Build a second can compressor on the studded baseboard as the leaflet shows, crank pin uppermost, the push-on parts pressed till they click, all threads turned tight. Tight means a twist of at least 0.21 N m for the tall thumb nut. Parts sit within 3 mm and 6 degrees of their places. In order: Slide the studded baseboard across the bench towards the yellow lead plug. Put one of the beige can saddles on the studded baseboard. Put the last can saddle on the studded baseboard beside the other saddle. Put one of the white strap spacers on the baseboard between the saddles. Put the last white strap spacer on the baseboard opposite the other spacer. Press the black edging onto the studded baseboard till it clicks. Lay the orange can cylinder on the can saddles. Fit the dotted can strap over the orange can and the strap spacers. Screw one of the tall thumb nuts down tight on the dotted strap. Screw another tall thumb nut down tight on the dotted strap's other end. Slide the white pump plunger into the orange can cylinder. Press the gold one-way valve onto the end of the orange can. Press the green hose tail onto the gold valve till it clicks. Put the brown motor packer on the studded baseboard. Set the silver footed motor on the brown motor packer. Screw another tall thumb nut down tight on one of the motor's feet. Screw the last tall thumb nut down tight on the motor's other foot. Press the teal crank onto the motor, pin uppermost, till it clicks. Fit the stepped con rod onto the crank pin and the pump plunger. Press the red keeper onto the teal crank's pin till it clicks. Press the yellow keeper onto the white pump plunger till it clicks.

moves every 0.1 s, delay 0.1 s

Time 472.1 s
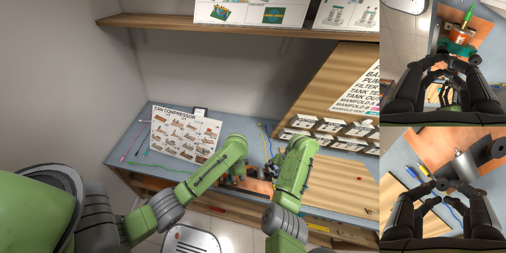C548 R610677323500600500436500577021t518482647i518518647m482505642r482493642e568630261 L552659313526597501499499600000t518504645i518495646m482495646r482505646e477627271

R502499491500558500500t500520491i500472487m500487493r500514493
R500500491500559500500t500519492i500473488m500488494r500513494
R498499491500559500500t500518493m500488495r500512495
R497499492500559500500i500474489m500489495
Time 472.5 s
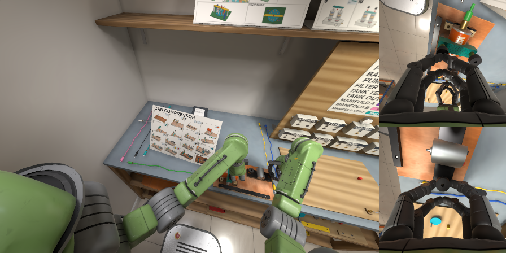C548 R610677320500600500513500599020t518482646i518518647m482505642r482494642e568634259 L552659313526597501499499600000t518504645i518495646m482495646r482505646e477627271

R495500493500560500500r500511495
R494499494500557500500t500517493i500476490m500490495r500510495
R494499496500545500500t500516494i500478491m500492496r500508496
R496500497499530500500i500479492m500493497r500507497
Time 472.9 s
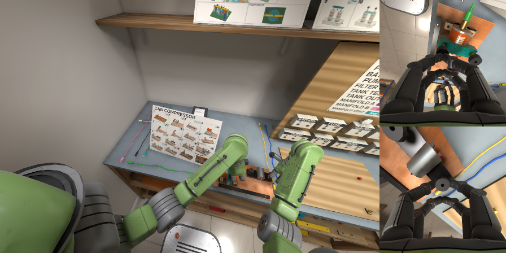C548 R609677317500600500583500555021t518482647i518518647m482505642r482494643e566638257 L552659313526597501499499600000t518504645i518495646m482495646r482505646e477627271

R498500499500516500500t500515495i500480492m500494497
R499500499r500506497
Rt500514495i500481493m500495498
Rt500513495i500482493r500505498
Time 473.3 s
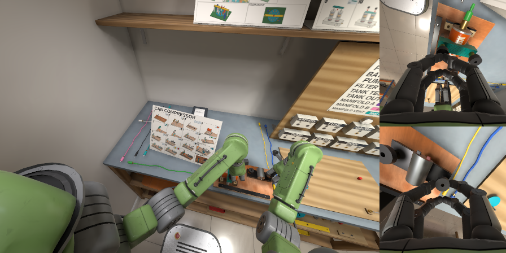C548 R608677316500600500596500529021t518482647i518518647m482505643r482493643e566640257 L552659313526597501499499600000t518504645i518495646m482495646r482505646e477627271

Rt500510497i500487496m500497499r500503499
R500500500499498500500t500503499i500495499m500499500r500501500
R501500500499495500500t500499500i500501500m500500499r500499500
R501500500500491500500t500499500m500501500
R502500500500486500500t500499500i500502500m500502500r500498500
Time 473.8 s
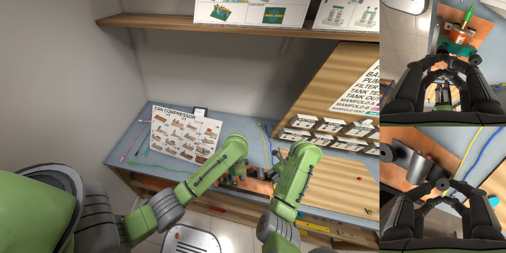C548 R608677316500600500594500533023t518480647i518519647m482506643r482492644e566639257 L552659313526597501499499600000t518504645i518495646m482495646r482505646e477627271

R503500501500478500500t500498500i500502500m500503500r500498500
R504500503500468500500t500495500i500505500m500508501r500492501
R504500505500455500500t500495499i500504499m500512502r500489502
R505500506500446500500t500498499i500502499m500512502r500489502
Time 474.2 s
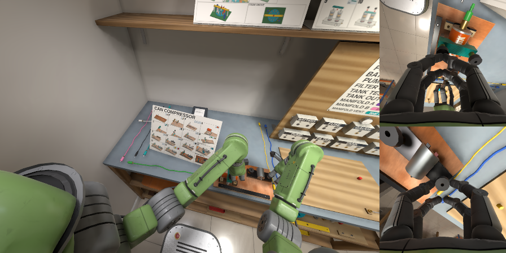C548 R609677317500600500579500561029t518477647i518522647m482510643r482489644e567638258 L552659313526597501499499600000t518504645i518495646m482495646r482505646e477627271

R504499508500442500500m500509503r500492502
R502499509500440500500t500501500m500506502r500495501
R499500509500440500500
R498500508500440500500
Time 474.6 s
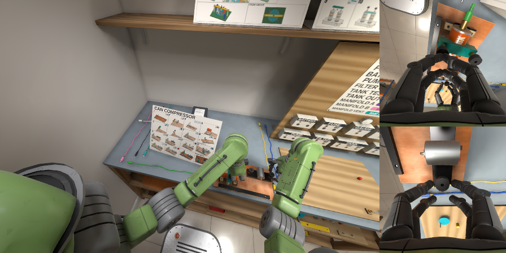C548 R611677320500600500509500600033t518475647i518524646m482522646r482478646e568635260 L552659313526597501499499600000t518504645i518495646m482495646r482505646e477627271

R496499508500440500500
R495499507501443500500m500501500
R495500505500455500500r500499500
R496500503500470500500
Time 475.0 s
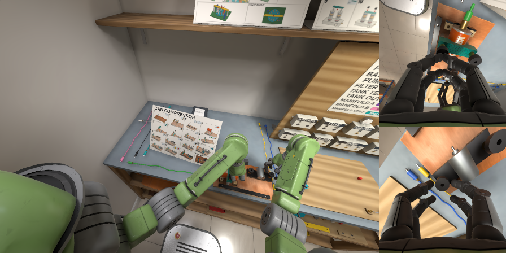C548 R609677324500600500430500572033t518476647i518524646m482523647r482477646e568631261 L552659313526597501499499600000t518504645i518495646m482495646r482505646e477627271

R498500501500485500500
R499499500500495500500
hold
hold
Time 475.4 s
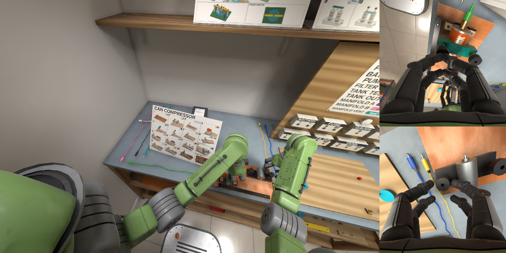C548 R608677324500600500413500549033t518476647i518524646m482524647r482476646e568630262 L552659313526597501499499600000t518504645i518495646m482495646r482505646e477627271

R500500499500501500500t500503500i500498500m500497500r500502500
R500500499500502500500t500505500i500496500m500495500r500504500
R500500499500504500500t500505500i500496500m500495500
R500500500500505500500t500505500i500496500m500495500r500504500
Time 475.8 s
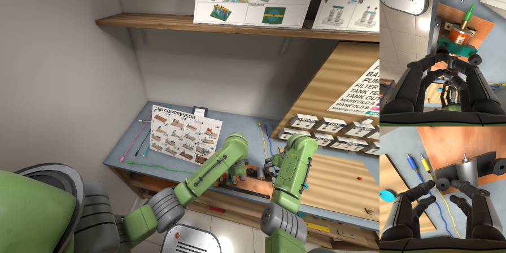C548 R608677324500600500414500550028t518478647i518523646m482522647r482478646e568630261 L552659313526597501499499600000t518504645i518495646m482495646r482505646e477627271

R501500499500509500500t501500500i500495500m500495500r500504500
R501500499500514500500t500500499i500501500r500504500
R502500498500522500500t500502500i500499500m500499500r500501501
R503500496500532500500t500511497i500489496m500490496r500509497
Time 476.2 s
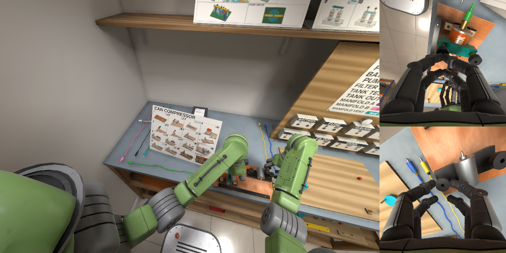C548 R609677324500600499421500561025t519479647i518520647m482516647r482482646e568631262 L552659313526597501499499600000t518504645i518495646m482495646r482505646e477627271

R504500494500545500500t500518493i500477490m500480490r500519491
R504500492500554499500t500522490i500470486m500474486r500526487
R502499491500558499500m500482491r500518491
R500499491500559500500i500470486
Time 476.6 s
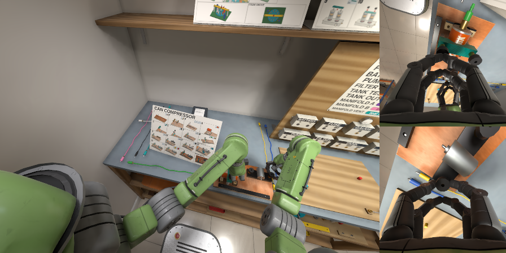C548 R610677322500600499470501595021t518482646i518519646m482504641r482493642e568634261 L552659313526597501499499600000t518504645i518495646m482495646r482505646e477627271

R498499492500559500500
R497499492500560500500t500520492i500471487
R495499493500560500500
R494499494500557500500t500520492i500472488m500487493r500514493
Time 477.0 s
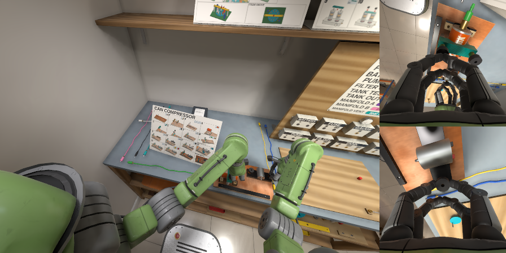C548 R610677318500600500553500585021t518482646i518519646m482504642r482493642e567638259 L552659313526597501499499600000t518504645i518495646m482495646r482505646e477627271

R494499496500545500500t500519492i500474489r500513494
R496499497500530500500t501518492i500475489m500489494r500512494
R498500498500515500500t501517493i500476490m500490495r500511495
Ri500477490r500510495
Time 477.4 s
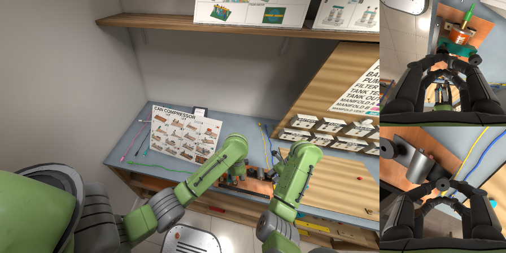C548 R608677316500600500594500534021t518482647i518519646m482504642r482493642e566641257 L552659313526597501499499600000t518504645i518495646m482495646r482505646e477627271

Rt500516494i500477491m500491496r500510496
R500499500500500500500i500478491m500492496r500509496
Rt500512496i500483494m500494497r500507497
R500500500500498500500t500504499i500494499m500498499r500503499
R501500500500495500500t500500499i500501500m500501500r500499500
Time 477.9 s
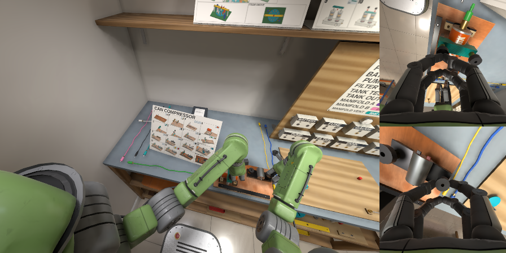C548 R607677316500600500595500530022t519482647i518519646m482504642r482493643e566641257 L552659313526597501499499600000t518504645i518495646m482495646r482505646e477627271

R501500500500491500500t500499500i500501500
R502500500500487500500t500499500i500502500m500501500r500498500
R503500501500478500500t500498500i500502500m500502500r500498500
R504500502500467500500t500495500i500505500m500508501r500492501
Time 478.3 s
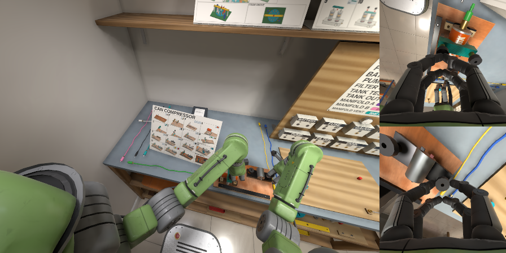C548 R608677317500600500589500545027t519479647i518522647m482506643r482491643e567640257 L552659313526597501499499600000t518504645i518495646m482495646r482505646e477627271

R505500504500455500500t500495499m500513503r500490502
R505499507500446500500t500498499i500502499m500513503r500490502
R504499508500441500500i500499499m500510502r500492502
R502500508500441500500t500502500i500499500m500506502
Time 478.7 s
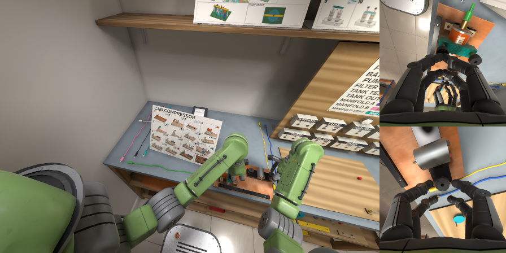C548 R610677319500600499541501591035t519475646i518525646m482519645r482481645e568638259 L552659313526597501499499600000t518504645i518495646m482495646r482505646e477627271

R500500509501440500500m500504501r500497501
R498500509501440500500
R496499508500440500500
R494499507500443500500
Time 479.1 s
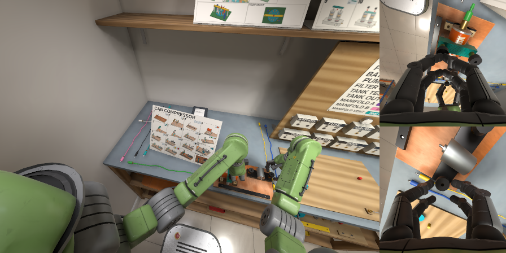C548 R610677323500600500456500590032t519476646i518525647m482523646r482477646e568634261 L552659313526597501499499600000t518504645i518495646m482495646r482505646e477627271

R495500505500455500500
R496500503500470500500r500499500
R498500501500485500500
Re498493497
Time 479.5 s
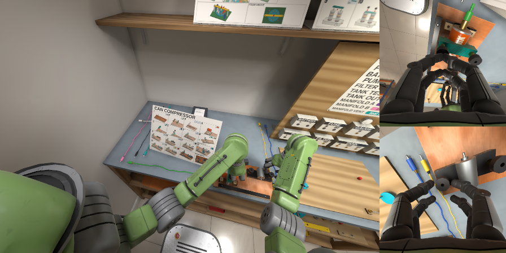C548 R608677324500600500414500551032t519476646i518525647m482524646r482477646e568632262 L552659313526597501499499600000t518504645i518495646m482495646r482505646e477627271

Re498493497
hold
hold
R499499500500501500500t500502500i500497500m500498500r500502500
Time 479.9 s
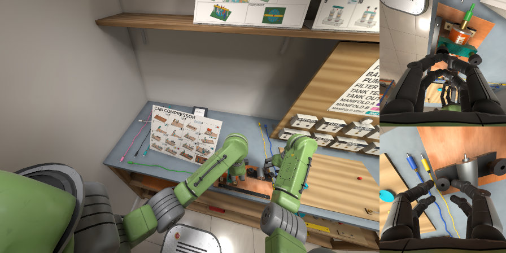C548 R609677324500600500413500549032t519476646i518525647m482524646r482476646e568631262 L552659313526597501499499600000t518504645i518495646m482495646r482505646e477627271

R500499499500502500500t500505500i500495500m500495500r500504500
R500500499500503500500i500495500
R500500499500505500500t500505500i500495500m500495500r500504500
R501500499500509500500t499500500i500499500m500495500r500504500
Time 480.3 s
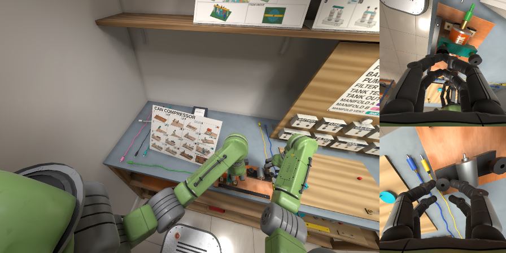C548 R609677324500600500415500552024t519480647i518521647m482520646r482479646e568631262 L552659313526597501499499600000t518504645i518495646m482495646r482505646e477627271

R502500499500514500500r500504500
R502500498500523500500t500502499i500498499m500499500r500500501
R503500497500530499500t501510497i500487495m500490496r500510496
R502500496500528500500t501517493i500476490m500480490r500520491
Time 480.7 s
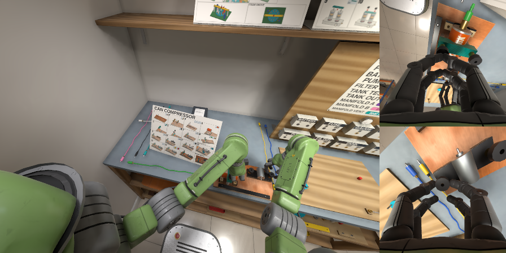C548 R609677324500600500432500573024t518480647i518520647m482516646r482482647e568631262 L552659313526597501499499600000t518504645i518495646m482495646r482505646e477627271

R501499496500523500500t500522491i500470486m500474487r500526487
R501499497500520500500m500483491r500517491
R500499497500519500500t500521491i500470486m500485492r500515492
R500499497500519500500i500471487
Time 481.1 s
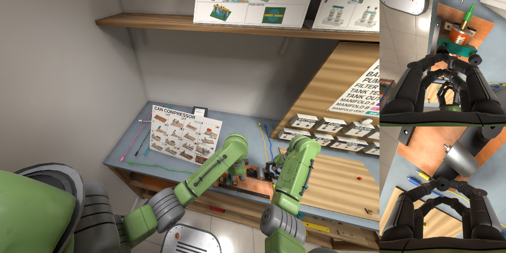C548 R610677322500600500460500592020t518483646i518518646m482504641r482494642e568633261 L552659313526597501499499600000t518504645i518495646m482495646r482505646e477627271

R501499497500522500500t500520491m500486493r500514493
R500499495500536500500
R499499492500550500500t500519492i500472488m500487494
R498499491500557500500
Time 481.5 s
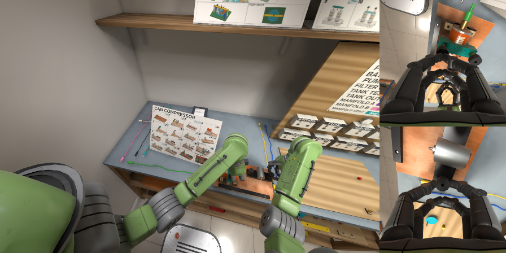C548 R611677320500600500503500600020t518482646i518518646m482504642r482494642e568635260 L552659313526597501499499600000t518504645i518495646m482495646r482505646e477627271

R496499492500559500500i500473488r500513494
R494500493500560500500m500488494
R493500494500557500500t500518492i500474488m500489494r500512494
R494499496500545500500i500475490r500511495
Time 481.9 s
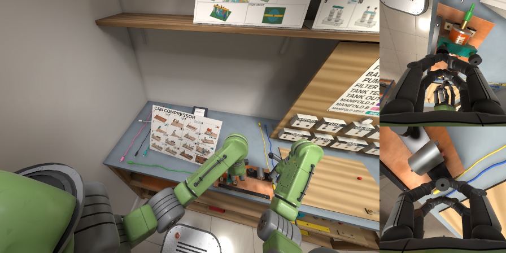C548 R609677317500600500578500563020t518482646i518518646m482504642r482493642e567639258 L552659313526597501499499600000t518504645i518495646m482495646r482505646e477627271

R496499498500530500500t501517493i500476490m500490495e498501499
R498499499500515500500e499499500
Rr500510495
Rt500517493i500477490m500491495
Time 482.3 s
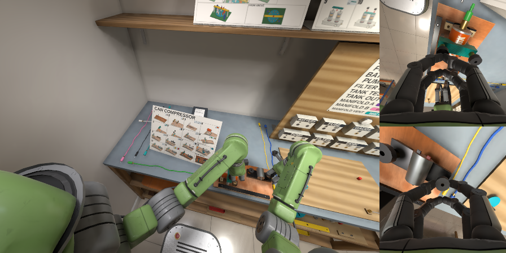C548 R608678316500600500595500530020t519482646i518518646m482504642r482493642e566641257 L552659313526597501499499600000t518504645i518495646m482495646r482505646e477627271

R500499500500500500500
Rt500513496i500483494m500493497r500507497
R500500500500498500500t500504499i500494498m500498499r500503499
R500500500500496500500t500499500i500501500m500501500r500499500
R501500500500492500500i500501500m500501500r500499500
R502500501500486500500t500499500i500502500m500501500r500498500
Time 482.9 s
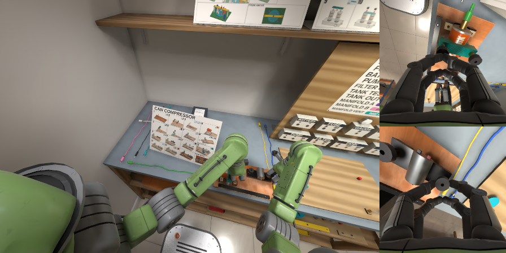C548 R608677316500600500595500533023t519481647i518519647m482506642r482492643e566640257 L552659313526597501499499600000t518504645i518495646m482495646r482505646e477627271

R503500502500477500500t500498500i500502500m500502500r500498500
R504500502500468500500t500495500i500505500m500508501r500492501
R505500504500455500500t500495499i500503499m500513502r500489502
R505500506500446500500t500497499m500513503r500489502
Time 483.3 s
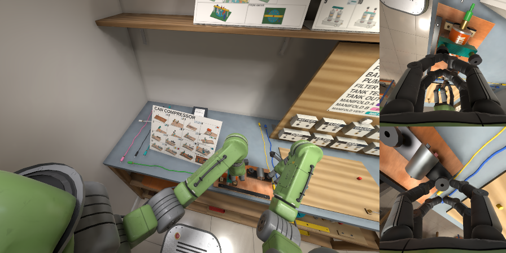C548 R609677317500600500579500561029t519478647i518522647m482509643r482489643e567639258 L552659313526597501499499600000t518504645i518495646m482495646r482505646e477627271

R503500508500442500500t500501500m500510503r500492502
R502500508500440500500r500495502
R500499509500440500500m500503501
R498499509500441500500i500500501
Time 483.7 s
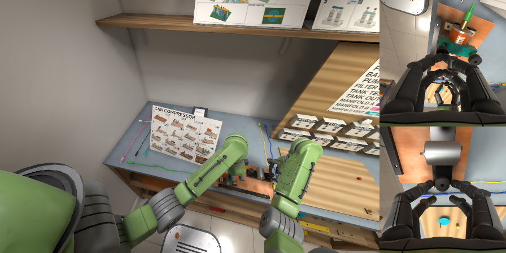C548 R611678320500600500509500600032t519476647i518524646m482522646r482478646e568636260 L552659313526597501499499600000t518504645i518495646m482495646r482505646e477627271

R495500508500440500500m500501500
R494500507500443500500
R495499505500455500500
R497499503501469500500
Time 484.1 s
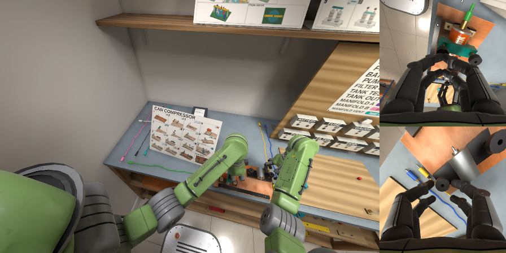C548 R609678324500600500431500572032t519476647i518524647m482523646r482477647e568633262 L552659313526597501499499600000t518504645i518495646m482495646r482505646e477627271

R498500501501484500500
hold
Re500494500
hold
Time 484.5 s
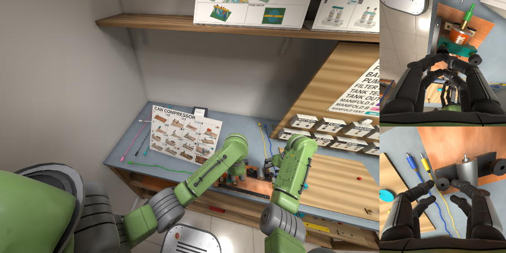C548 R608677325500600500413500549032t519476647i518524647m482523646r482477647e568632261 L552659313526597501499499600000t518504645i518495646m482495646r482505646e477627271

hold
R499500500500501500500t500503500i500497500m500498500r500503500
R500500500500502500500t500505500i500494500m500496500r500505500
R500499499500504500500t500505500m500496500
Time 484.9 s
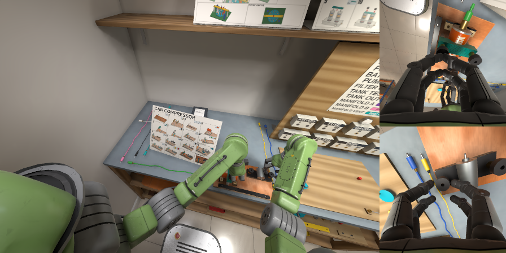C548 R608677324500600500413500550030t519477647i518523647m482523646r482477647e568631261 L552659313526597501499499600000t518504645i518495646m482495646r482505646e477627271

R500499499500505500500t500505500i500494500m500496500r500505500
R501500499500509500500t500501499i500499499m500496500r500505500
R502500499500514500500t500500499m500496500
R502500497500522500500t500509497i500487496m500491497r500509497
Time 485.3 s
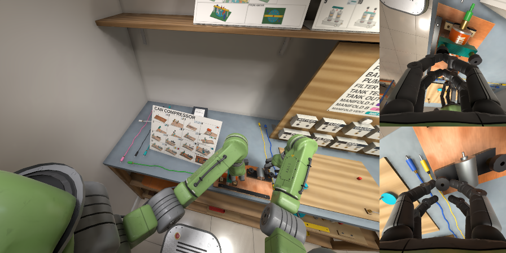C548 R609677324500600500418500557024t518480647i518520647m482518646r482483647e568632261 L552659313526597501499499600000t518504645i518495646m482495646r482505646e477627271

R503500496500529500500t500518493i500476490m500481491r500519491
R502500496500529500500t500523490i500468485m500475487r500525486
R501499497500524500500m500482491r500518490
R501499497500520500500t500521491i500470486m500486493r500514493
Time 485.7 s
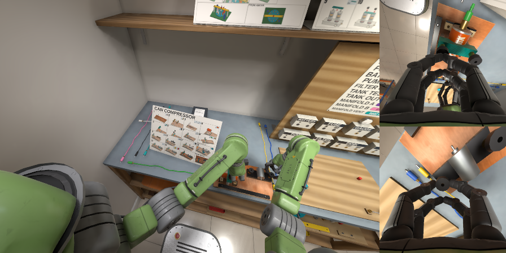C548 R610678323500600500444500583021t518482646i518518646m482506642r482495642e568633261 L552659313526597501499499600000t518504645i518495646m482495646r482505646e477627271

R501499497500519500500
R500499497500520500500t500520492i500471487m500487494r500513494
R500499497500522500500i500472488m500488495r500512494
R500499494500535500500t500519492
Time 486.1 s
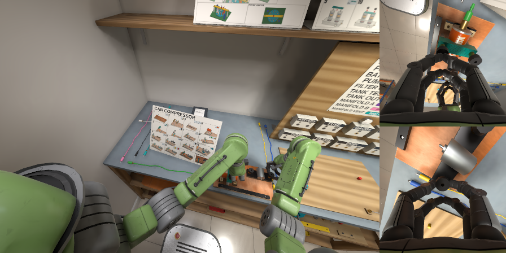C548 R610678322500600500470500595020t518482646i518518646m482506642r482495642e568634260 L552659313526597501499499600000t518504645i518495646m482495646r482505646e477627271

R500499492500547500500i500474489m500489495r500511495
R499500494500541500500t500518493i500475489m500491495r500510495
R498500496500529500500t500516494i500476490m500492496r500508496
R498499497500522501500i500477491m500493497
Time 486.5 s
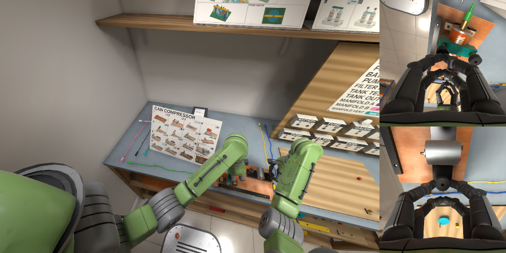C548 R611678319500600500525500597021t518482647i518518647m482506642r482495642e568637259 L552659313526597501499499600000t518504645i518495646m482495646r482505646e477627271

R498500497499520501500t500516494i500478491r500507497
R498500498499519500500t501515494m500494497r500506497
R498500497500521500500i500479492m500495498
R496500496500535500500t500514495r500505498e497503497
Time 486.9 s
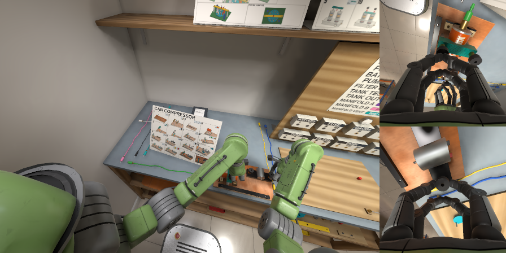C548 R610678318500600500553500585021t518482647i518518647m482506642r482495643e567638259 L552659313526597501499499600000t518504645i518495646m482495646r482505646e477627271

R494500495500548500500i499480492e496504496
R494500496500544500500m500495498e496504496
R496500498500530500500i499481493m500496498r500504498
R498500499500515500500t500513495
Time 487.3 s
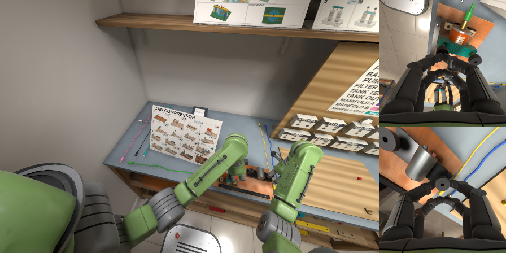C548 R608677316500600500591500543021t518482647i518518647m482507643r482494643e566639257 L552659313526597501499499600000t518504645i518495646m482495646r482505646e477627271

R499500500i499482493m500497498
R500500500500501500500i499482493r500503498
Ri499482493
Rt500510497i499486495m500497499r500503499
R500500500500498500500t500503499i500495499m500499500r500501500
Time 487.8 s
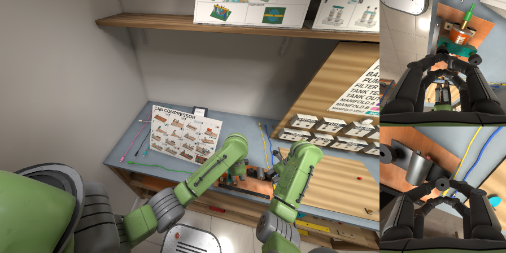C548 R608677316500600500595500530021t518481647i518518647m482507642r482494642e566640257 L552659313526597501499499600000t518504645i518495646m482495646r482505646e477627271

R500500500500495500500t500499500i500501500m500501500r500500501
R501500500500491500500t500499500i500501500m500501500r500499500
R502500501500487500500t500498500i500502500m500502500r500498500
R503500502500478500500t500498500i500502500m500503500r500497500
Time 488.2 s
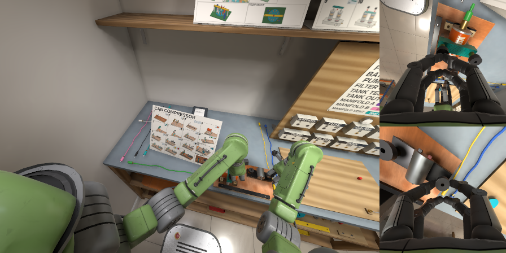C548 R608677316500600500593500536025t518480647i518520647m482508643r482493643e566639257 L552659313526597501499499600000t518504645i518495646m482495646r482505646e477627271

R504499503500467500500t500495500i500505500m500508501r500491501
R504500504500455500500t500497499i500503499m500511502r500488502
R504500506500446500500m500510503r500488502
R504500508500442500500m500508502r500492502
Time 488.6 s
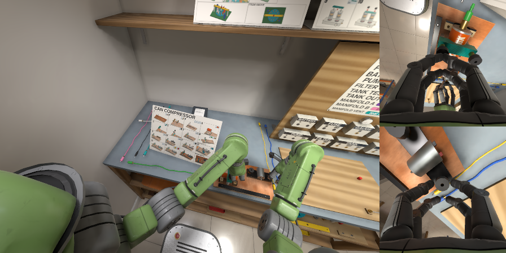C548 R609677318500600500567500574032t518476647i518524647m482515644r482486644e567638258 L552659313526597501499499600000t518504645i518495646m482495646r482505646e477627271

R502499509500441500500m500505502r500495502
R500499509501441500500r500497501
R498499508501440500500
R496500508500440499500
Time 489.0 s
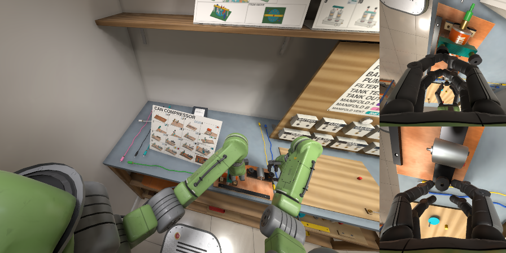C548 R611677321499600500488500599033t518476646i518524646m482523646r482477646e568634260 L552659313526597501499499600000t518504645i518495646m482495646r482505646e477627271

R495500507500442499500
R495500505500455500500
R496500503500470500500
R498500501500485500500
